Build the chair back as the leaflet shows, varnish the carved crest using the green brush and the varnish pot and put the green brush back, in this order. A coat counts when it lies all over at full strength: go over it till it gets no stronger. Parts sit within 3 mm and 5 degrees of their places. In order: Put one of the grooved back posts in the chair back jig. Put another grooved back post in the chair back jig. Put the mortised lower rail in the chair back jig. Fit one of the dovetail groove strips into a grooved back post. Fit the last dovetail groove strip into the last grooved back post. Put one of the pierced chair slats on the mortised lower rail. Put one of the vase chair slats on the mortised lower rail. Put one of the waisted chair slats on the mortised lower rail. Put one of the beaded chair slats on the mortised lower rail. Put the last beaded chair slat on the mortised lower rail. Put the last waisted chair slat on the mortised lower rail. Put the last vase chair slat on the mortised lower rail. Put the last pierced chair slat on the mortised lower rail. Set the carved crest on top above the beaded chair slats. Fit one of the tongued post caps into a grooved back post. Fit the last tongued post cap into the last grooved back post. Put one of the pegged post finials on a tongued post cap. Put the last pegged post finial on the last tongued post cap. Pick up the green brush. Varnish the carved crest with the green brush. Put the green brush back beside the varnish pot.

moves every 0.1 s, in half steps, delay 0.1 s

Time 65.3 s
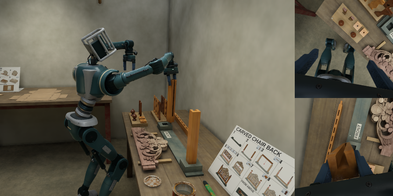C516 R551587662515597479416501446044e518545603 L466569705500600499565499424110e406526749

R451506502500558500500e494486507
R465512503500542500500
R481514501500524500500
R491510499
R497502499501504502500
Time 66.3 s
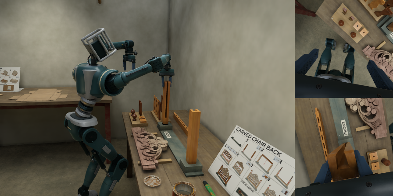C516 R541590662505597475402500482044e517543604 L466569705501600499565499424110e406527749

R503518501
R500520500
R498528501
R498536501
R500534500
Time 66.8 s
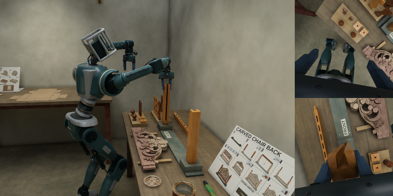C516 R541597662505597475402500482044e518545604 L466569705501600499565499424110e406527749

R500526500
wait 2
R500500500
hold
R500502500500500500518
hold
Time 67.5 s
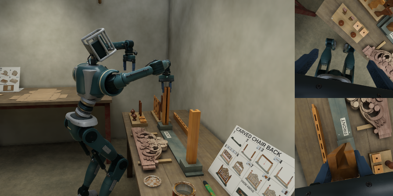C516 R541602662505597475402500482044e519547603 L466569705501600499565499424110e406527749

hold
hold
R500498500
R500484500
R500466500
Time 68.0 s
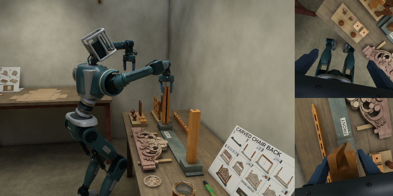C516 R541602662505597475402500482062e519547603 L466569705501600499565499424110e406527749

R500444500
R500430500500498500490e485464506
R502438499500496500500e485466506
R507458497500488500500
R520480492500468500500
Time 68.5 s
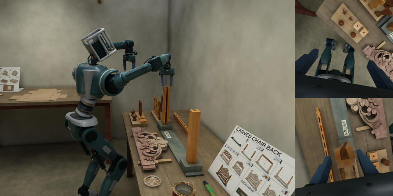C516 R541587662505597475402500481052e516541604 L466568705501600499565499424110e406527749

R532494488500450500500
R536504488500440500500
R538510492500436500500
R539518496499436498500
R540524497499436498500
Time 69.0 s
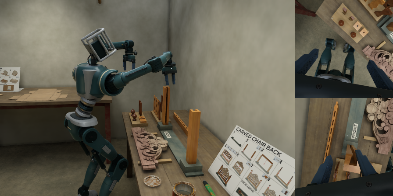C516 R549586659516597480421500439052e516542600 L466569705501600499565499424110e406527749

R541530501500436500500
R541534506500436500500e505518485
R542540509500436500500e504518488
R542544509500436500500
R541550512500436500500
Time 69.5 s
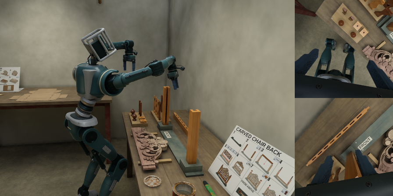C516 R561594660525597493469501405052e518548596 L466569705501600499565499424110e406527749

R537552513502436499500
R536556514500434500500
R533558513500434500500
R531560514502436499500
R527562513502436499500
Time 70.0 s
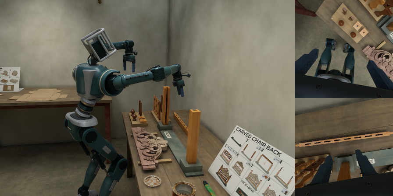C516 R571609664524597508529500404052e520557595 L466568705501600499565499424110e406527749

R524564512499436498500e507526508
R520564512499434498500
R515566511502434499500
R513568510502436499500
R510570509500436500500
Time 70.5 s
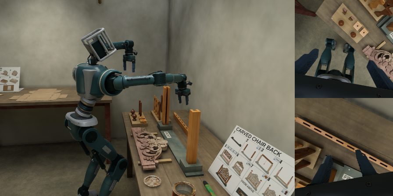C516 R577626667516596521578500438052e522565597 L466569705501600499565499424110e406526749

R505570509500434500500
R503574507500434500500
R500582506499438498500
R498588505501448497500
R497592503502458499500
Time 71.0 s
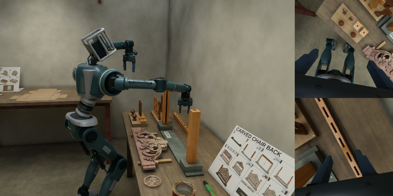C516 R579647669502597526600500493052e524577605 L466568705501600499565499424110e406526749

R498574501500474500500
R500546500
R502520499
R500506500
hold
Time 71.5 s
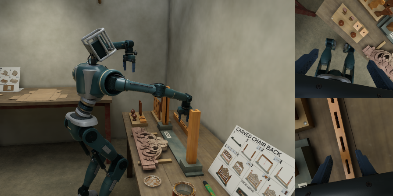C516 R578663670496596526599500514052e523587612 L466568705501600499565499424110e406526749

hold
hold
hold
R502510499
R502524499
R501538502500498500500
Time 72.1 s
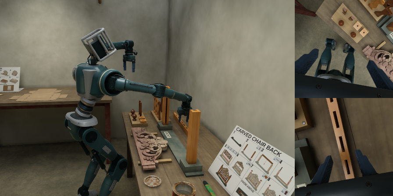C516 R579665670497597526599500513052e523588612 L466568705501600499565499424110e406526749

R501546502
R501540502
R501530502500500500460
R502514499500500500460
R500504500500500500460
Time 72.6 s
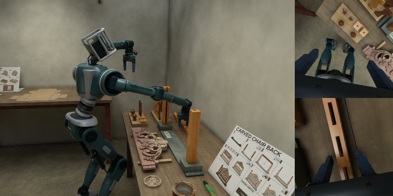C516 R579675670496597526599500514045e522594618 L466569705501600499565499424110e406526749

R502500499502500499460
hold
R500500500
hold
hold
R500498500
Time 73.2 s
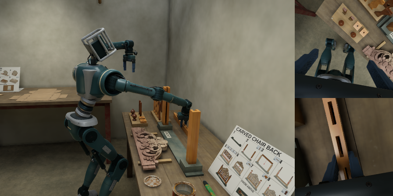C516 R579675670496596527599500514022e521595618 L466569705501600499565499424110e406526749

R500486500
R500468500
R499438496
R498414490500496500500
R496394478500492500500e509436445
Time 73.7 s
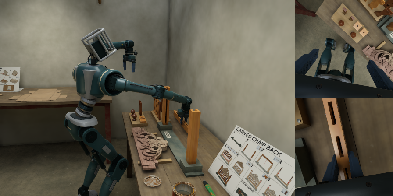C516 R579666669497596526599499515022e523590614 L466569705500600499565499424110e406526749

R491384467500490500500e507432441
R487380460501488502500
R485380456501486502500
R486382452501486502500
R486384452500486500500
